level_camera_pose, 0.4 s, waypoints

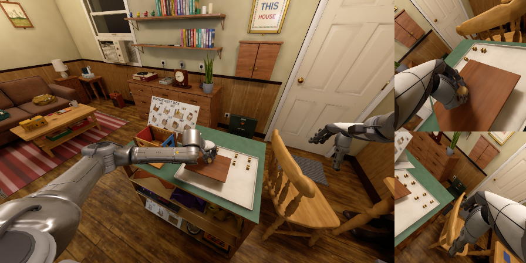R 431 331 315, 0 100 0, 20 0 98, 104, tips 9 -10 133, 25 112 135, 7 113 135, -11 113 131. L 64 565 484, 0 100 0, -72 0 -69, 19, tips 16 -33 134, 27 -67 135, 6 -68 136, -11 -47 60. Base. Head 11 37. Camera 676, 0 61 79, 100 0 0
R608583329500600500520500598104t500500500i500500500m500500500r500500500 L516641371500600500428500431019t500500500i500500500m500500500r500500500 B500500500 E500500

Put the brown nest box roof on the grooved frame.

L489619385500600501426501432004t501471489i496516494m500515493r500501500 E499500
